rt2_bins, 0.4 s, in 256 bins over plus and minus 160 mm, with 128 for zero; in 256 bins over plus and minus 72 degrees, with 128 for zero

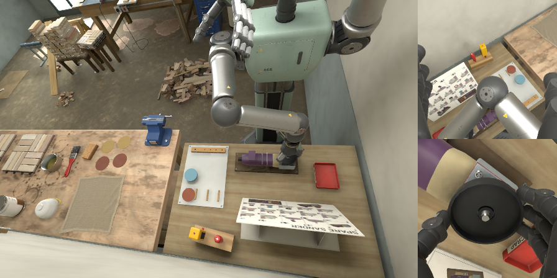R 379 51 92, 0 1 -100, -64 77 1, 77, tips 0 -50 144, 23 40 147, 0 45 147, -23 39 147. L 388 -186 775, 69 -39 -61, -58 -80 -15, 126, tips 0 76 145, 23 -74 147, 0 -74 147, -23 -74 147. Base. Camera 824 -91 1087, -46 -24 -85, -12 97 -21

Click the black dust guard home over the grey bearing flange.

0 128 128 128 128 128 128 56 128 120 128 128 140 128 128 136 128 128 141 128 128 128 128 128 128 128 0 128 128 128 128 128 128 128 128 128 128 128 128 128 128 128
